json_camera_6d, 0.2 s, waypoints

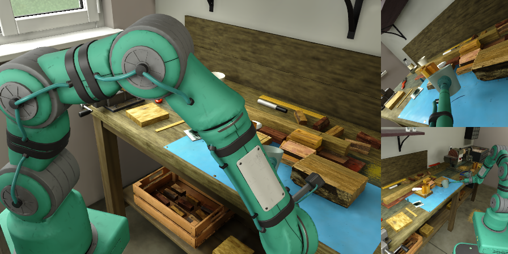R 210 92 883, 13 -32 94, 86 50 6, 0. Camera 1429, 1 -87 -49
{"arm": {"position": [0.210, 0.092, 0.883], "rotation": [0.491, -0.802, -0.340, 0.862, 0.504, 0.056], "gripper": 0.000}}

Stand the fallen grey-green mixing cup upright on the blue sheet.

{"arm": {"position": [0.192, 0.099, 0.903], "rotation": [0.408, -0.755, -0.513, 0.907, 0.397, 0.137], "gripper": 0.000}}
